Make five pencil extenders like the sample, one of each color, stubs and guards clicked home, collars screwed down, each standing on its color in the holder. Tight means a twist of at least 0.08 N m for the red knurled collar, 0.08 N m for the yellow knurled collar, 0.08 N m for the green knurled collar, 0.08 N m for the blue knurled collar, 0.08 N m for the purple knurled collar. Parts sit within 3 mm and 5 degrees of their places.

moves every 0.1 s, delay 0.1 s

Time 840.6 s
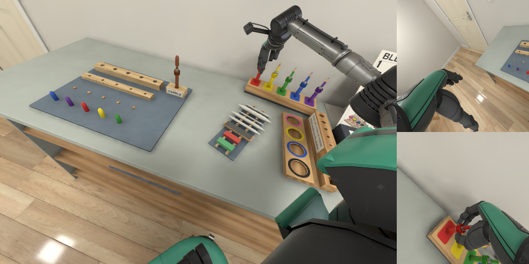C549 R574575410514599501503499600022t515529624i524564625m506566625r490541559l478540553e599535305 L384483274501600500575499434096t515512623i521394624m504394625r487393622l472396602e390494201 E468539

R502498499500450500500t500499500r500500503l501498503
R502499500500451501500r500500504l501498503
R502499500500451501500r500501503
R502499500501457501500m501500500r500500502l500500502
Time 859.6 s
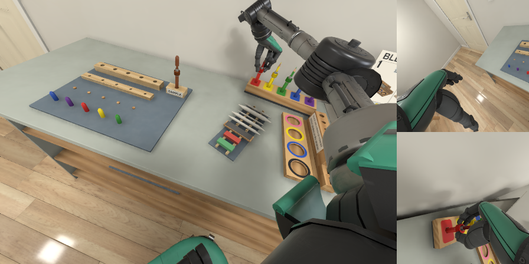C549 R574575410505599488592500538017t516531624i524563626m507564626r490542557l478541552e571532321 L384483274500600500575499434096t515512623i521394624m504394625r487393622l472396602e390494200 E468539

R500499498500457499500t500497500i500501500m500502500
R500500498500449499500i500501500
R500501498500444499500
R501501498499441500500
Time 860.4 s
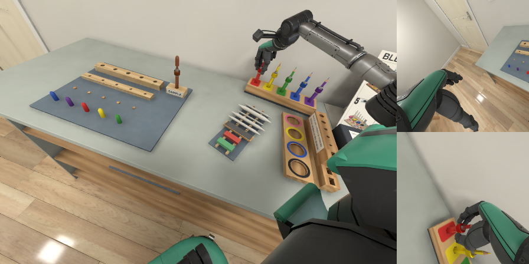C549 R574575409515599507472498596022t515528624i525565626m507566626r491541557l478541552e600533303 L384483274501600500575499434096t515512623i521394624m504394625r487393622l472396602e390494201 E468539

R503499501499454501500m500500499
R502499501499454500500l501500500
R501500500500466501500r500500501l501500500
R500500500500484501500i499500500r500499504l501499502
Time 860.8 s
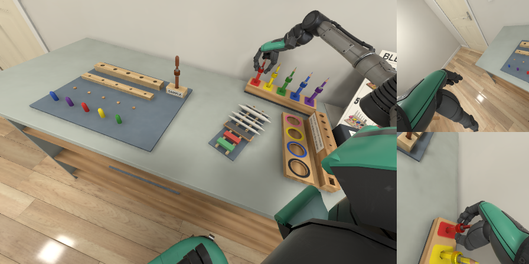C549 R575574410509599514419499559023t515528624i525566626m507566625r491541558l478540553e594534309 L384483274500600500575500434096t515512623i521394624m504394625r487393622l472396602e390494200 E468539

Rl500499504
Rr500499503
Ri500498500m500499500r499500505l500500505
R500499500500501500500t500504500i500494500m500495500
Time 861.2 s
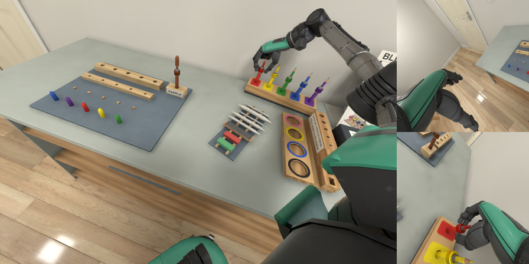C549 R575574410507599515415498553023t515528624i524566626m507566625r491540562l478539557e593535309 L384483274500600500575500434096t515512623i521394624m504394625r487393622l472396602e390494201 E468539

R499499500500503500500i500494500
R499499500500516500500t500504500i500493499m500495500
R499500500500533500500t500502499i500498499m500499499
R499500499500543500500t501507498i499497499m499498499r500500499l500500499
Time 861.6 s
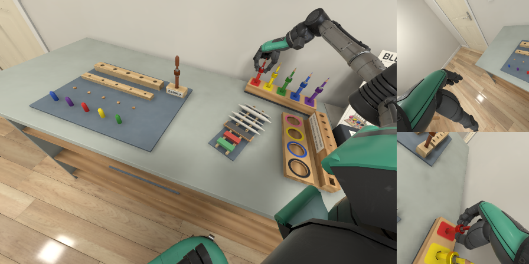C549 R575574410509599513425498566017t515529625i524561626m507562626r490540566l478539560e597534306 L384483274500600500575499434096t515512623i521394624m504394625r487393622l472396602e390494200 E468539

R498500500501546501500t501511497i499496499m499496498r500500497l501500497
R498499501501547501500t501511497i499495498m499494497
R499499501500550501500m500492497r500500497e494497507
R499499501500555501500i499495498r500500497l501500498
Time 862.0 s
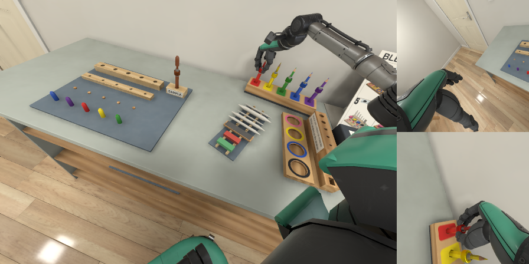C549 R574574409514599504482498598014t515533624i524559625m506563625r490540563l479540557e599533304 L384483274500600500575499434096t515512623i521394624m504394625r487393622l472396602e390494201 E468539

R499498502500559500500i499495499l501500498
R499498501500561500500r500500497l500500498
R500498500500557500500r500501497l500500498
R500498499499550500500
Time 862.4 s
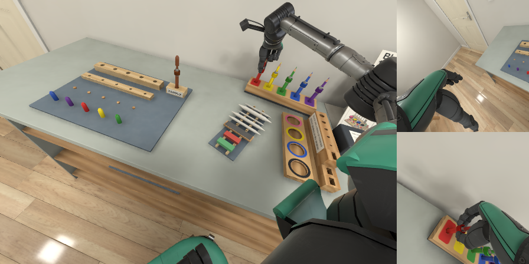C549 R574574410510599493561500579014t515533624i524560625m507564625r490540560l479540555e585534315 L384483274500600500575500434096t515512623i521394624m504394625r487393622l472396602e390494200 E468539

R500498499499544500500r500501498l500501498
R499497498499532500500
R498497497499516500500r500501498l500501498
R499498497499505500500
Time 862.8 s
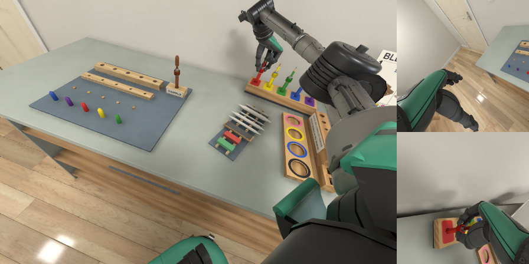C549 R574574410504599488593501537014t516533624i524560626m507563626r490541558l478541553e568533322 L384483274500600500575499434096t515512623i521394624m504394625r487393622l472396602e390494200 E468539

hold
Rr499501499l500501499
R500498499500500500500
hold
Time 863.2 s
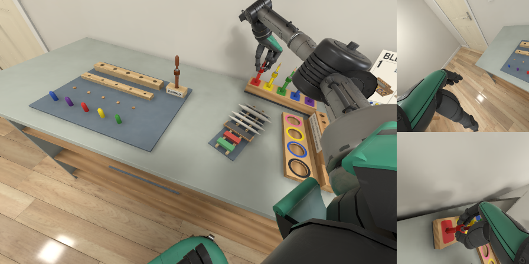C549 R574575410504599488594500535014t516533624i524560626m507563626r490542556l478542551e567533323 L384483274500600500575499434096t515512623i521394624m504394625r487393622l472396602e390494200 E468539

hold
hold
R498498497499499501500t500505499i499497499m500495498
R498498497499495500500t500501500i500499500m500499500
R498498497499480500500t500499500i500501500m500501500
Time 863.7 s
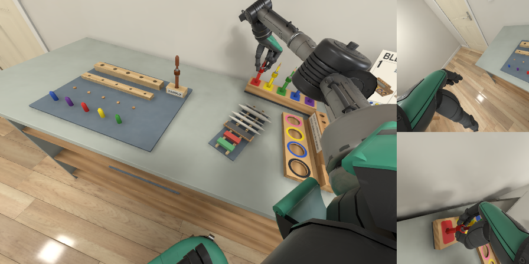C549 R574574410504599488593501536015t516533624i524560626m507564626r489542556l478542551e568533322 L384483274500600500575499434096t515512623i521394624m504394625r487393622l472396602e390494200 E468539

R498499497499465499500t500498500i500501500m500501500
R499499497499454499500t499498500i500501500m500502500
R500500497499446499500t499497500i500501500m500502500
R500501497500441499500i499501499m500502499
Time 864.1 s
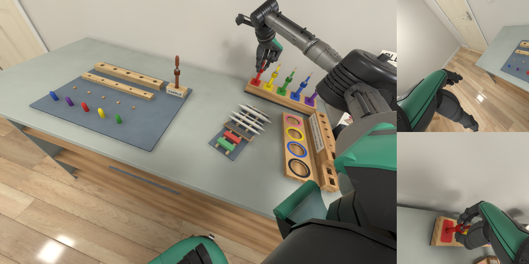C549 R574574410512599492563498578019t516530624i524563626m507566626r489542556l478542551e588535313 L384483274501600500575499434096t515512623i521394624m504394625r487393622l472396602e390494201 E468539

R500501498500439500500t500500499
R501500498500441500500t500501500i500503500m500500499r500499502l500499501
R502499498500446500500t500501500m500499500l500499502
R502499499500450501500t499499500i500502500r500500504l501498503
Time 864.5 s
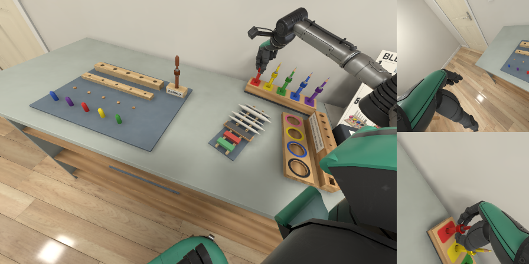C549 R574574409516599505483498599022t516530624i524565626m507567625r490542557l478541552e600534303 L384483274501600500575499434096t515512623i521394624m504394625r487393622l472396602e390494201 E468539

R502499500499452501500t499499500r500499503l501498503
R503498500499453501500r500499506l501498503
R502499500500457501500t500499501l501498503e479500520
R501499500500474501500r500500504l501500502
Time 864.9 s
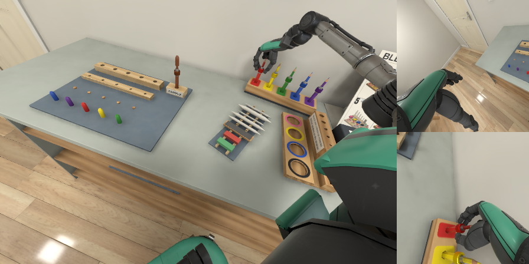C549 R575574409510599514425499566023t515529624i524566625m507566625r490540562l478539556e595535307 L384483274500600500575500434096t515512623i521394624m504394625r487393622l472396602e390494200 E468539

Rl501500502
R500500500500498500500r500500502
Rl500500502
hold
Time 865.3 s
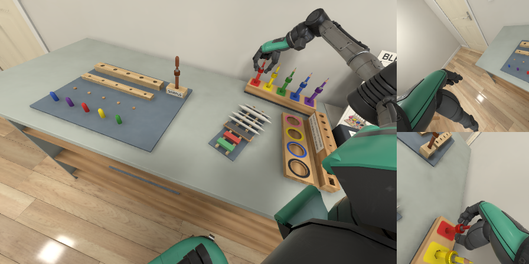C549 R575574410508598516415498553024t515528625i524566625m507566625r490540565l479538558e593535310 L384483274500600500575499434096t515512623i521394624m504394625r487393622l472396602e390494200 E468539

hold
R499500499500502500500t500504500i500496500m500497500
R499500499500506500500t500506500i500495500m500495500
R500500499500521500500t500506500i500495500
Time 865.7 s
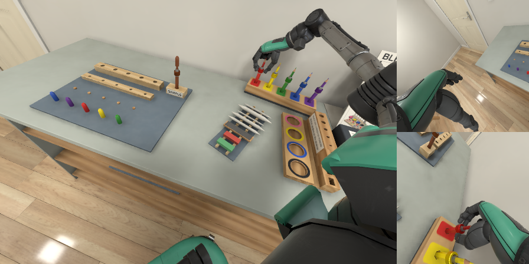C549 R575575410508599515417498556019t515530625i524563626m507564625r490540566l479538559e594535308 L384483274500600500575499434096t515512623i521394624m504394625r487393622l472396602e390494200 E468539

R499500500500536500500t500501500i500494500m499500500
R498500499500544501500t500500499i500494500
R498500500500547501500t501507498i500498499m500496498
R499500501500548501500t501512497i499498499m500493498r500500498l500501498
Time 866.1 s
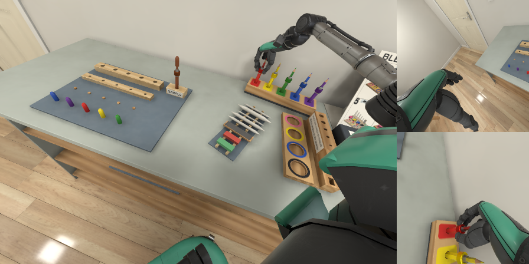C549 R574575409514599507462499592016t515531625i524559626m506565626r490540566l479538559e600534303 L384483274500600500575499434096t515512623i521394624m504394625r487393622l472396602e390494201 E468539

R499500502500551500500t501515496i499498498m500491497r500500497l501500497
R499499502501556500500t501512497i499497499l501501497
R499499502501560500500t500510497i499496498r500500497l501501497e467500528
R500498501500561500500m500490496r500500497
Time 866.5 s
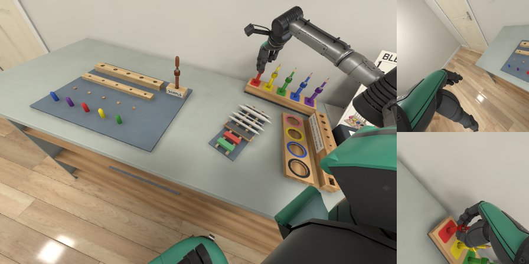C549 R574575410512599495539499592013t516535624i524560625m506565626r490540563l479539556e592535310 L384483274500600500575500434096t515512623i521394624m504394625r487393622l472396602e390494200 E468539

R500498500500555500500l500500498
R500498499500547500500r500500497l500500498
R500498498499541500500e447492522
R500498497499528500500i499496499m499491497r500501497l500501498
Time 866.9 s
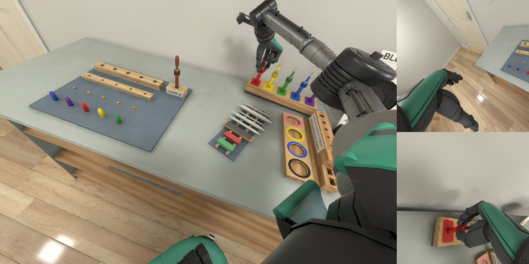C549 R574575410505599488589501545013t516535624i524560625m507565626r490540559l479540553e572533321 L384483274500600500575499434096t515512623i521394624m504394625r487393622l472396602e390494200 E468539

hold
Rm499490496r500501498
Rm499489496r500501498l500501499
R500498499500500500500
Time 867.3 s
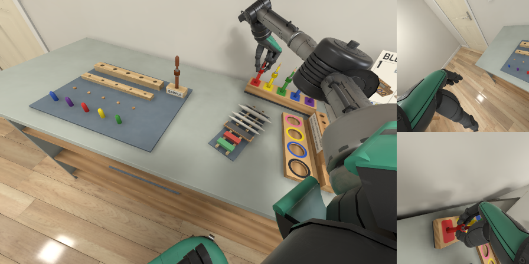C549 R573575410504599488594501535013t517535624i524560625m506565626r490541557l478541552e567532323 L384483274500600500575499434096t515512623i521394624m504394625r487393622l472396602e390494200 E468539

hold
R500498498t498509497m500490496r500502499
hold
hold
Rt499504499i500498500m500495499r500499500
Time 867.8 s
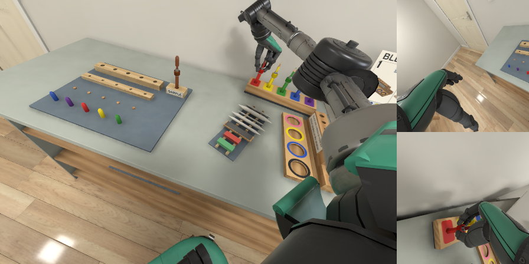C549 R574575410505599488594500535013t516534624i524560625m506565626r490543556l478541551e567532323 L384483274500600500575499434096t515512623i521394624m504394625r487393622l472396602e390494200 E468539

R500498497499498501500t500501500i500501500m499500500
R500499497499487501500t500499500m500501500
R500499497499470500500t500498500i500502500m500502500
R500500497500458500500t499497500i500502500
R501500497500449501500t499497500i500503500m500503500
